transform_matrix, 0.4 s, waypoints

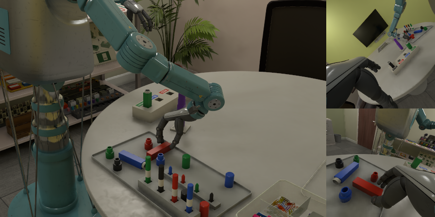R 119 -550 34, -41 -1 -91, -4 100 0, 36, tips 15 22 124, 21 72 125, 4 72 126. L 479 -11 234, 1 -26 -97, -4 97 -26, 96, tips 15 12 123, 21 -106 124, 4 -106 125. Base. Camera -721 -1360 747, 64 63 -45, 71 -70 2
right matrix: -0.911 -0.037 -0.411 0.119 -0.034 0.999 -0.014 -0.550 0.412 0.001 -0.911 0.034; gripper: 0.036; thumb: 0.015 0.022 0.124; index: 0.021 0.072 0.125; middle: 0.004 0.072 0.126
left matrix: -0.999 -0.041 0.014 0.479 -0.044 0.965 -0.257 -0.011 -0.003 -0.258 -0.966 0.234; gripper: 0.096; thumb: 0.015 0.012 0.123; index: 0.021 -0.106 0.124; middle: 0.004 -0.106 0.125
base: 0.000 0.000 0.000

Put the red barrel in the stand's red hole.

right matrix: -0.911 -0.037 -0.411 0.118 -0.034 0.999 -0.016 -0.550 0.411 0.000 -0.912 0.026; gripper: 0.035
